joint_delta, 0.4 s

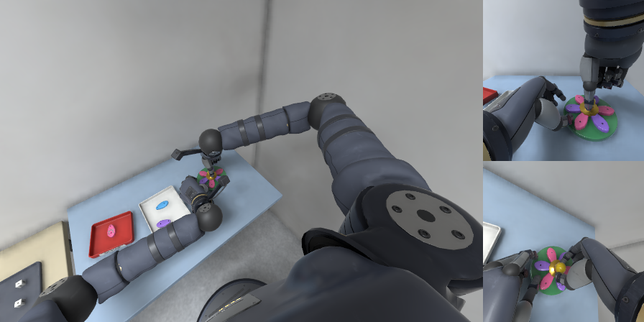R joints 80 43 -100 107 50 -72 86, 532 -168 48, -17 4 -98, 96 -21 -17, 10, tips 15 29 124, 15 64 125, 6 45 62, -10 43 56, -22 42 51. L joints 46 5 -90 95 -19 -89 129, 515 -113 33, 52 -40 -75, -82 -49 -31, 19, tips 15 -23 124, 15 -71 126, 7 -43 74, -10 -40 66, -21 -39 59. Torso joints 720. Base. Camera 115 -43 589, 55 -36 -75, -54 -84 0

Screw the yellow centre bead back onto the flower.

R472411550431551267888490t502515495i503483494m500500500r500500500l500500500 L500499499497501500499506t495506501i500500500m500500500r500500500l500500500 T498 B500500500
